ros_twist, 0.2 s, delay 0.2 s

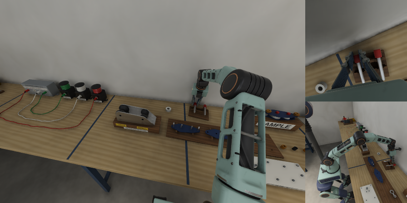R 734 -40 41, 25 -5 -97, -14 -99 1, 20. Base. Camera 4 152 615, 76 15 -64, 20 -98 0

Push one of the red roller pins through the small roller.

twist: {linear: {x: 0.000, y: 0.000, z: 0.029}, angular: {x: 0.00, y: 0.00, z: 0.00}}
gripper: {position: 0.000}
cmd_vel: {linear: {x: 0.000, y: 0.000}, angular: {z: 0.00}}
